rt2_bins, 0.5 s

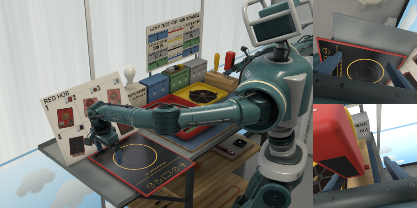R 353 -674 121, 76 -28 -58, -34 -94 1, 90. L 558 339 122, -6 -17 -98, 94 -35 0, 110. Base. Camera -119 1390 986, 37 -81 -46, -91 -41 0

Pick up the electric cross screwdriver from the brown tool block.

0 129 145 143 128 129 127 46 128 128 128 128 128 128 0 128 128 128
